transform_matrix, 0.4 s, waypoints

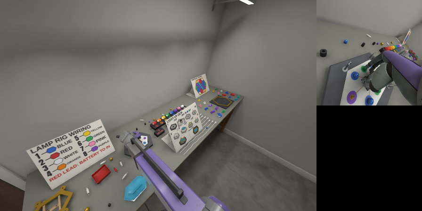R 660 229 914, 3 0 -100, 87 -50 3, 29, tips 15 26 122, 25 72 123, 7 68 123, -9 31 78, -18 32 70. Base. Camera 40 152 1703, 80 -17 -57, -21 -98 0
matrix: 0.500 0.866 0.034 0.660 0.866 -0.500 0.003 0.229 0.020 0.028 -0.999 0.914; gripper: 0.029; thumb: 0.015 0.026 0.122; index: 0.025 0.072 0.123; middle: 0.007 0.068 0.123; ring: -0.009 0.031 0.078; little: -0.018 0.032 0.070
base: 0.000 0.000 0.000

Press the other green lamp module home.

matrix: 0.501 0.866 0.004 0.662 0.866 -0.501 0.006 0.229 0.007 0.000 -1.000 0.920; gripper: 0.023; index: 0.022 0.060 0.121; ring: -0.008 0.032 0.077
